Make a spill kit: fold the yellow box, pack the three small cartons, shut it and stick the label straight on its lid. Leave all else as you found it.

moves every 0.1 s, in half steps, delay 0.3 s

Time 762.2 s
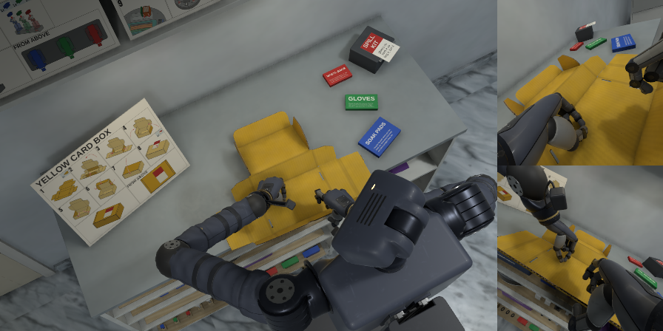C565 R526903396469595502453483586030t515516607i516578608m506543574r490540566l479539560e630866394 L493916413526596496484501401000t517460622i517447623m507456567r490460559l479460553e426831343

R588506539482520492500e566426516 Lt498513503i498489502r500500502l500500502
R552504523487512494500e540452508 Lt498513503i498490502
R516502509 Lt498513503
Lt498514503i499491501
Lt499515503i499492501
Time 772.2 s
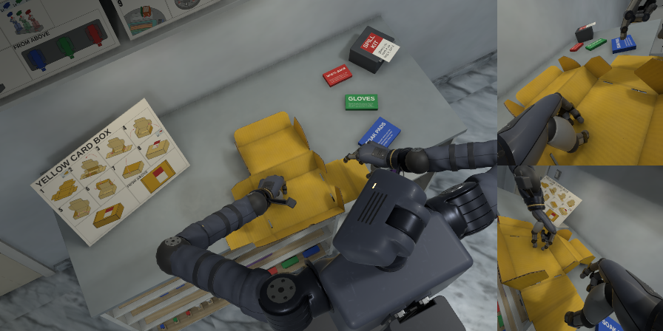C565 R553897428469595507419470550047t515504624i515589625m506543575r490540567l478539560e660826404 L494916414526596496484501401006t515468624i516438625m507456575r490460566l478461560e426829344

R531536503514480514500
R536538505514480514500e504566411
R529526504510488509500
hold
hold
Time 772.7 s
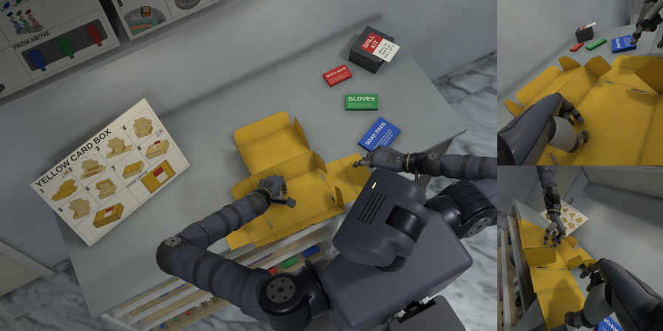C565 R561905429455588512417453529047t515504624i515589625m506543575r490540567l478539560e665834388 L494916414526596496484501401006t515468624i516438625m507456575r490460566l478461560e426829344

R495500504
hold
hold
R497534497
R490562491500502500500
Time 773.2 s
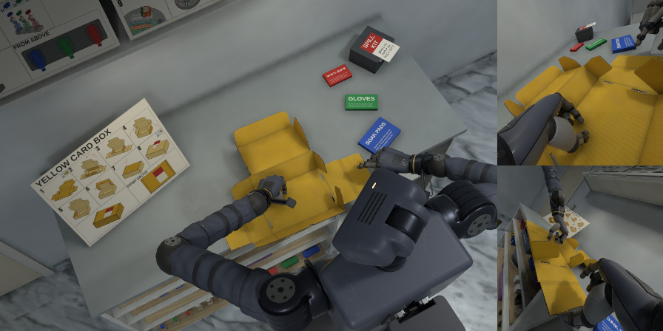C565 R564907429452587513417450525047t515504624i515589625m506543575r490540567l478539560e665840380 L494916414526596496484501401006t515468624i516438625m507456575r490460566l478461560e426829344

R475546486
R465512488
R476478492
R488452496
R488432496 Lt498511503
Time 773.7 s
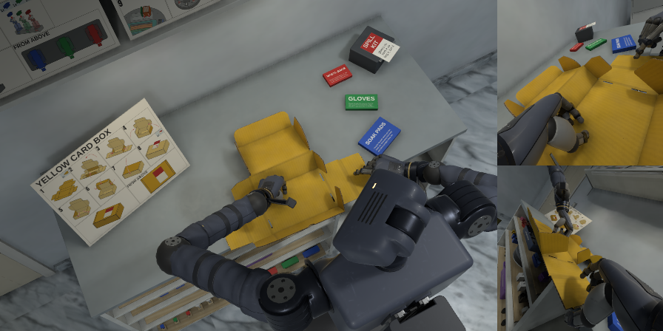C565 R561916427452586514417450526047t515504624i515589625m506543575r490540567l478539560e661847377 L494916414526596496484501401006t515468624i516438625m507456575r490460566l478461560e426829344

R481424494t501502500
R474434493499500496500
R470450494497500493500
R471458496497500493500
R472460494497500493500t501502500 Lt497512501
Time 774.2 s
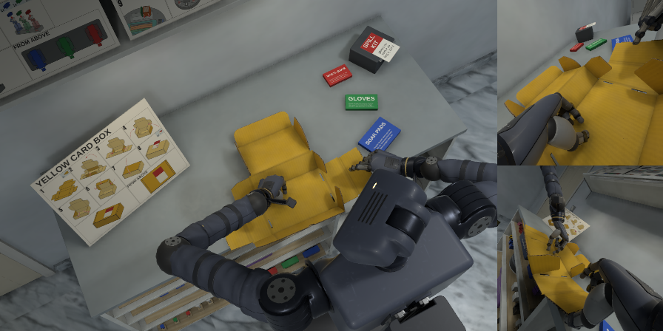C565 R556900425452587514417450526047t515504624i515589625m506543575r490540567l478539560e664838385 L494915414526596496484501401005t515467625i516438625m507456575r490460566l478461560e426829344

R469466492496500491500e481466552 Lt497512501
R467470491498500490500e480480542
R463474488498500490500e477492536
R462474489496500491500e474502533 Lt497512502
R444472483495500487500e459518544
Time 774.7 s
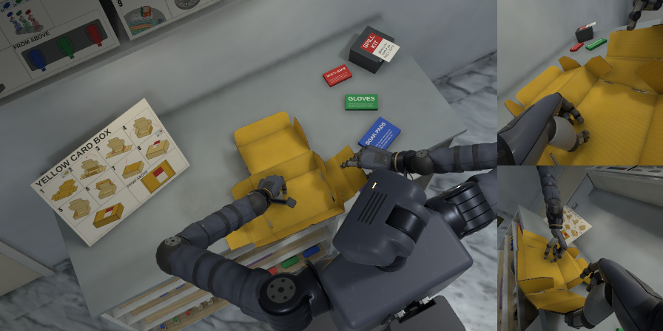C565 R549890423459591512414458527047t515504624i515589625m506543575r490540567l478539560e662824402 L494916414526596496484501401006t515468624i516438625m507456575r490460566l478461560e426829344

R424472475494500483500
R417480472493498481500
R420490470493498481500
R431498475497500486500
R448504481499500492500
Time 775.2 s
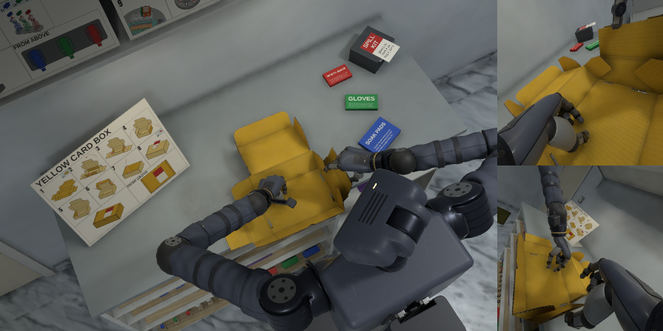C565 R534883417471595508409470528047t515504624i515589625m506543575r490540567l478539560e651827413 L494916414526596496484501401006t515468624i516438625m507456575r490460566l478461560e426829344

R496498500500502500500
R546490519502502510500
R572486531503500514500t500501501
R576488531503500514500 Lt496512502
R573488530503500514500
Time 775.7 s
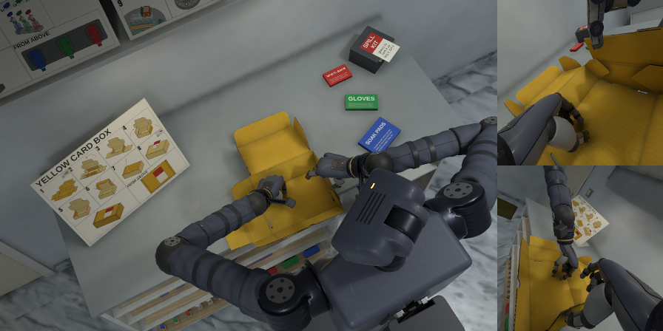C565 R525882413478597507407477529046t515504624i515589625m506543575r490540567l478539560e635835422 L494916414526596496484501401006t516468624i516438625m507456575r490460566l478461560e426829344

R569486529504500511500
R542464520503500507500t500500499
R512444508
R495456504
R494486502t500499500
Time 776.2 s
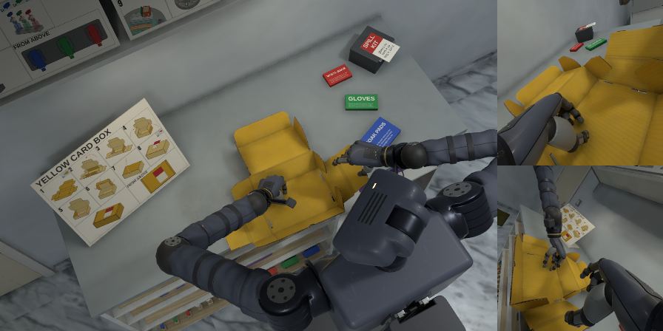C565 R544877421467594510411465528046t515505625i515589625m506543575r490540567l478539560e658820409 L494916414526596496484501401006t515468624i516438625m507456575r490460566l478461560e426829344

hold
hold
L497484493498496501500t497517502i500495501
L494446496500494500500t497527500i500487500
L495414504502494499500t500523498i500479500
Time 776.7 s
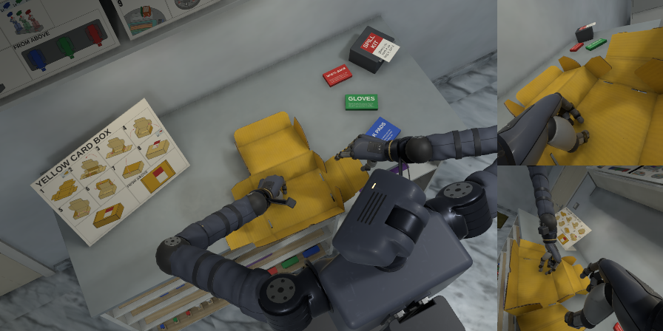C565 R544870421466593510411464528047t515504624i515589625m506543575r490540567l478539560e660814408 L494916414526596496484501401006t515468624i516438625m507456575r490460566l478461560e426829344

R495500498497502499500 L494410496500492500500t502514498i499478500e479448489
R471516498489510494500 L485428472500486500500t502505499e474462465
R443532502481520490500e435560553 L470452449500478500500t502500500i500493500e471484436
R427540504476524488500 L459478432499472498500e472500416
R424540503475524486500 L454496423499470498500
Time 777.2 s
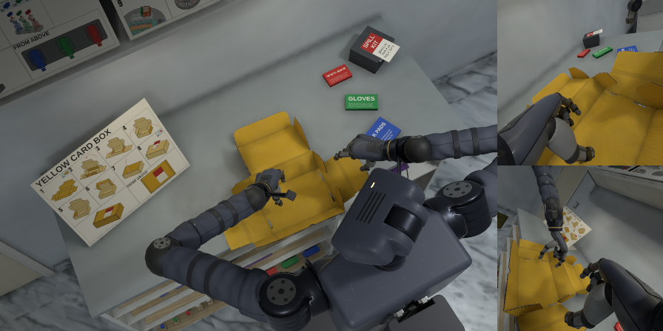C565 R543870421467594509411466530047t515504624i515589625m506543575r490540567l478539560e660815408 L492898413526597498490500400047t514497624i515415626m507456575r490460566l478461560e422822341

R425540501475524486500 L453506417500470500500
R430542501476526488500 L457506416500470500500
R434552502477524490500 L460504417500470500500
R441564501479522489500 L460510423498472501500
R458580501486516492500 L466534440498478501500
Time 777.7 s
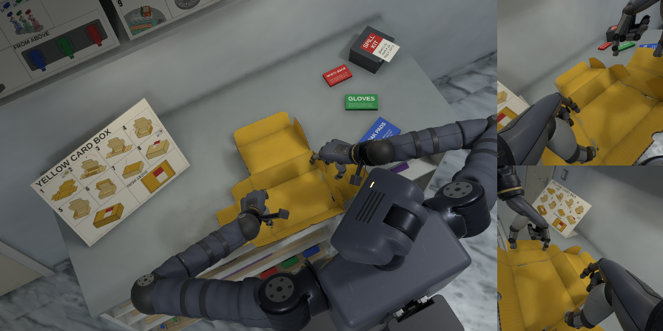C565 R524881421479597493417486555047t515504624i515589625m506543575r490540567l478539560e638832422 L481894393526596505517500401048t515496624i515411625m507456575r490460566l478461560e415821319

R477594500492508497500e466542485 L478554459500484500500
R492602501e484538480 L490542478
R500598500e489536476
R504580499
R502556499
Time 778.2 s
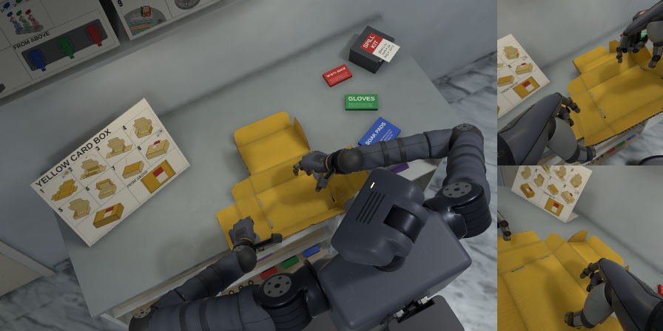C565 R512902421484597481426501567047t515504624i515589625m506543575r490540567l478539560e620846423 L472902377525596510537500407048t515496624i515411625m507456575r490460566l478461560e416822299

R500530500
R503522497
Rt501503501
hold
Rt501504501i500501500
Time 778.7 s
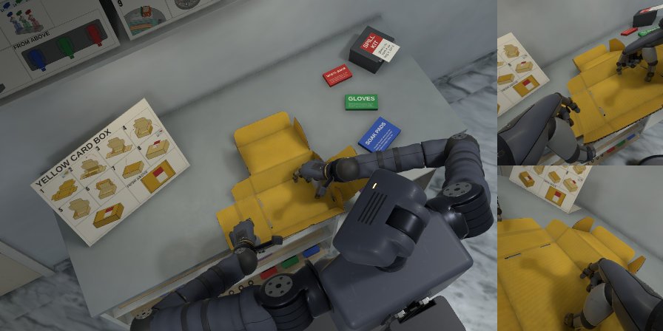C565 R512916421483597481426500567049t515502624i515589625m506543575r490540567l478539560e617852419 L473902376524596510537501407048t515496624i515411625m507456575r490460566l478461560e416822299

R505522496
Rt501505500 L497500503
Rt501505500
Rt501505500i500501500
Rt501506500
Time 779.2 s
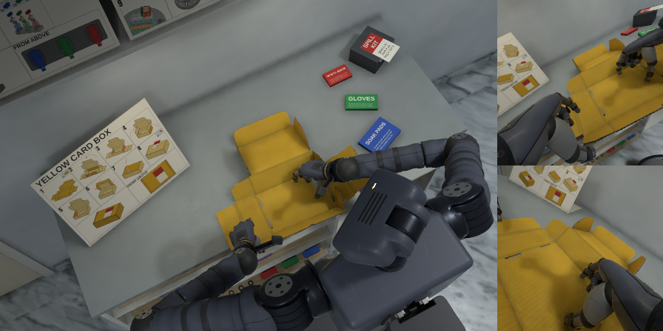C565 R512916421483597481426500567049t515502624i515589625m506543575r490540567l478539560e617852419 L473903377524596510537500407048t515496624i515411625m507456575r490460566l478461560e416823299

Rt501506501 L497502503
hold
Rt501507501 L500512506
L502528510e502512521
L502542512
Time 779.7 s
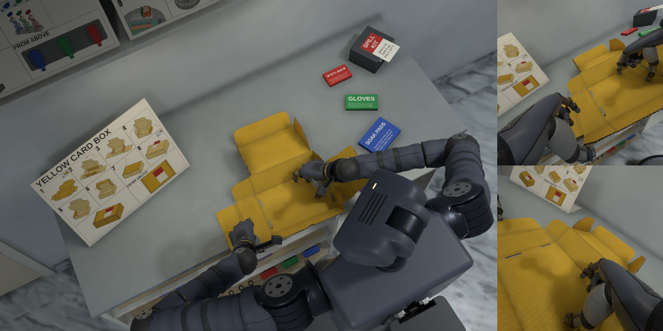C565 R512916421483597481426500567048t515503624i515590625m506543575r490540567l478539560e617852419 L472903377524596510537500407048t515496624i515411625m507456575r490460566l478461560e416822299

Rt501507501 L502546512
L496534523
Rt501508501 L486510546
L486486563
L498470567
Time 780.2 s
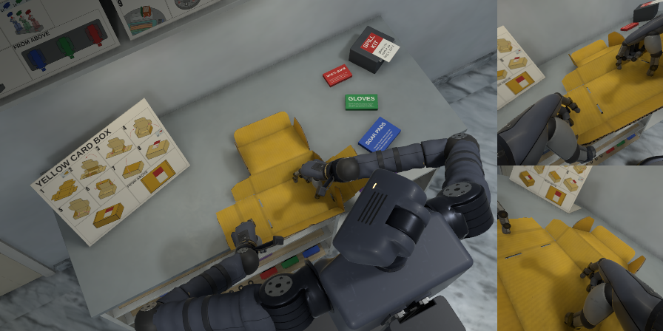C565 R512916421484597481426500567048t515503624i515590625m506543575r490540567l478539560e617852419 L473911379524596510537500407048t515496624i515411625m507456575r490460566l478461560e417827303

Ri500499501 L520468563e502498557
L539476558e508508566
Rt502508500 L555488543t501498501e516520565
Rt501505500i500497500m500500499r500500499l500500499 L566502526
Rt501510500i501491500m500500497r500500498l501501498 L567516509t503498501
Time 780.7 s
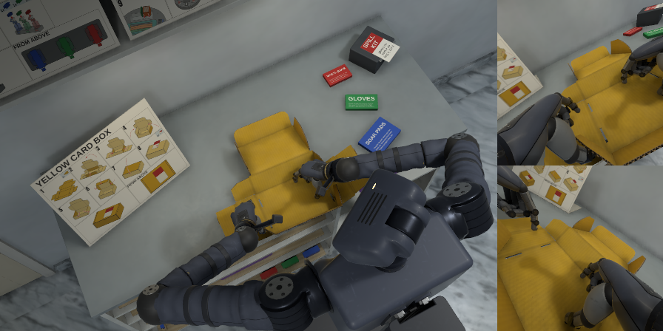C565 R512916421484597481426500567048t515503624i515590626m506543575r490540567l478539560e617851419 L474906394524596510537501407049t514497624i515411625m507456575r490460566l478461560e417827314

Rt501516500i501485499r500500497l501500497 L563528491t503499500
Rm500500497r500500497l501500497 L525514488t503500500
Rt500514500i500489500m500500497r500500497l501500497 L469480497
Rt501510500i500497500m500500497r500500497 L426460509
Rt500507500i499501500m500500497r500500497l500500498 L413462518t500502500e468438465
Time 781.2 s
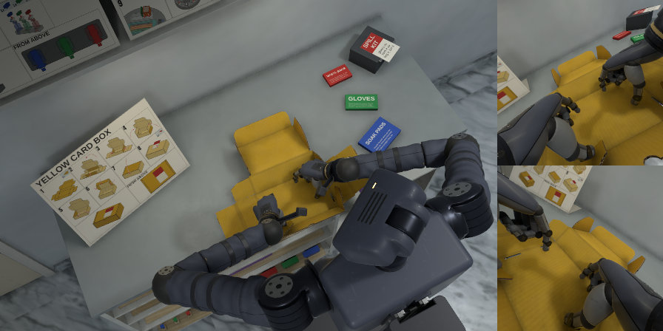C565 R512916421483597481426500567047t515503624i516585625m506543572r490540564l479539558e617852419 L491909397524596510537500407045t515494625i515411625m507456575r490460566l478461560e423836327

Rt500505500i499503500m500500497l500500498 L411476532t499502500e474444478
Rt501504501i500504501m500501498r500501499l500501499 L414492544
Rt501503501i500505501m500501500r500502500l500501500 L421506558
Rm500500502r500501501l500500502 L430510569
Rt500502500m500499503r500500502 L450522560
